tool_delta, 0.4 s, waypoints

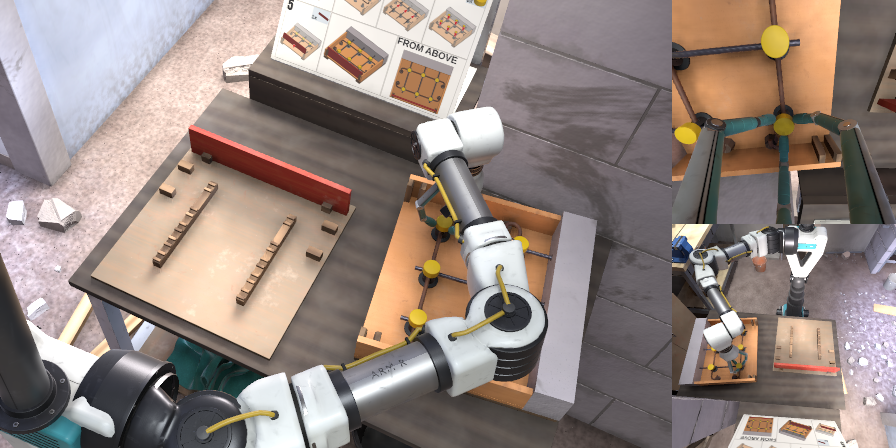R 284 1164 835, 2 99 12, -61 -8 79, 30, tips 0 -21 199, 18 11 199, -20 11 200. Base. Camera 1243, 5 82 57, 100 -6 0

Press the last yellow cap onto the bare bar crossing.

R515544452501501514504t500498500i502501500m498501500 B499500500
